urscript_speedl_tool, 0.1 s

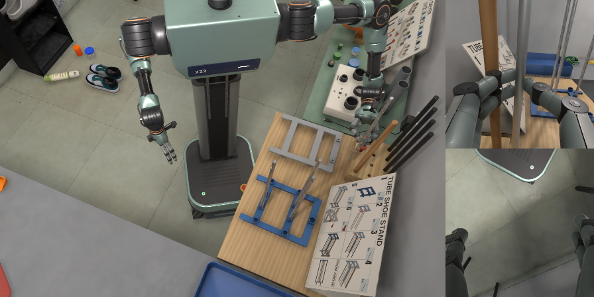R -256 1276 695, 1 100 0, 62 -1 -79, 126, tips 0 -75 146, 12 74 147, -12 74 147. L 512 1097 629, -34 0 -94, -94 0 34, 6, tips 0 11 145, 12 -11 146, -12 -12 146. Base. Camera 1334, 0 88 48, 100 0 0

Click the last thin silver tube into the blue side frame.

speedl(in_tool([0.000, 0.000, 0.000, 0.00, 0.00, 0.00]), a=5) # right
rq_move(0) # right
set_thumb([0.000, 0.000, 0.000]) # right
set_index([0.000, 0.000, 0.000]) # right
set_middle([0.000, 0.000, 0.000]) # right
speedl(in_tool([-0.027, 0.176, 0.148, -0.16, 0.01, -0.01]), a=5) # left
rq_move(255) # left
set_thumb([0.000, 0.000, 0.000]) # left
set_index([0.000, 0.000, 0.000]) # left
set_middle([0.000, 0.000, 0.000]) # left
set_base([0.000, 0.000, 0.00])
